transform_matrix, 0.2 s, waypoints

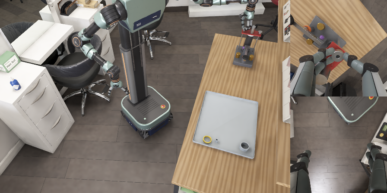R 159 -338 817, 0 0 -100, 64 77 0, 126, tips 0 -75 146, 12 74 147, -12 74 147. L 452 681 1080, 1 0 -100, -94 35 -1, 18, tips 0 18 145, 12 -17 146, -12 -17 146. Base. Camera 1234 -809 2129, -54 35 -77, 61 79 -6
right matrix: -0.767 0.641 -0.001 0.159 0.641 0.767 -0.003 -0.338 -0.001 -0.003 -1.000 0.817; gripper: 0.126; thumb: 0.000 -0.075 0.146; index: 0.012 0.074 0.147; middle: -0.012 0.074 0.147
left matrix: -0.348 -0.937 0.006 0.452 -0.938 0.348 -0.002 0.681 0.000 -0.007 -1.000 1.080; gripper: 0.018; thumb: 0.000 0.018 0.145; index: 0.012 -0.017 0.146; middle: -0.012 -0.017 0.146
base: 0.000 0.000 0.000

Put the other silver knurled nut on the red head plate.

right matrix: -0.767 0.641 0.000 0.159 0.641 0.767 -0.003 -0.338 -0.002 -0.002 -1.000 0.817
left matrix: -0.348 -0.937 0.007 0.452 -0.937 0.348 -0.002 0.681 -0.001 -0.007 -1.000 1.075; gripper: 0.002; thumb: 0.000 0.008 0.142; index: 0.012 -0.009 0.143; middle: -0.012 -0.009 0.143
